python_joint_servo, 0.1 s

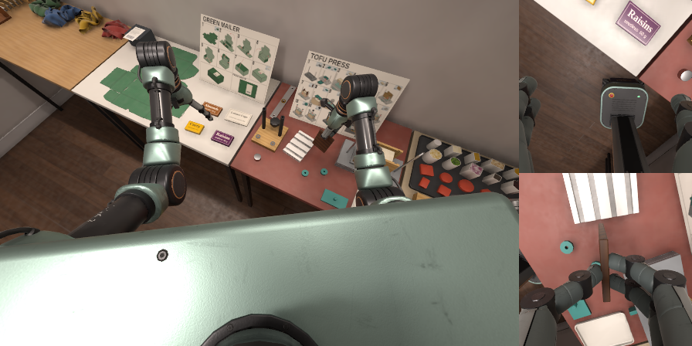R joints 17 14 94 16 -107 53, 509 -313 204, 6 2 -100, 62 -78 2, 1, tips 0 -10 145, 12 9 146, -12 8 147. L joints 37 -6 76 -5 -113 92, 589 193 266, 0 0 -100, 0 -100 0, 126, tips 0 75 145, 12 -74 147, -12 -74 147. Torso joints 945. Base. Camera 113 -8 832, 39 -4 -92, -11 -99 0
right.servo_j([0.288, 0.246, 1.647, 0.271, -1.874, 0.924])
right.gripper.move(0.001)
right.move_thumb(0.000, -0.010, 0.145)
right.move_index(0.012, 0.009, 0.146)
right.move_middle(-0.012, 0.008, 0.147)
left.servo_j([0.638, -0.102, 1.331, -0.088, -1.970, 1.598])
left.gripper.move(0.126)
left.move_thumb(0.000, 0.075, 0.145)
left.move_index(0.012, -0.074, 0.147)
left.move_middle(-0.012, -0.074, 0.147)
torso.move(0.945)
base.move(0.000, 0.000, 0.000)

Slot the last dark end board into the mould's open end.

right.servo_j([0.250, 0.418, 1.718, 0.429, -1.895, 0.998])
right.gripper.move(0.000)
right.move_thumb(0.000, 0.021, 0.125)
right.move_index(0.012, -0.017, 0.133)
right.move_middle(-0.012, -0.017, 0.132)
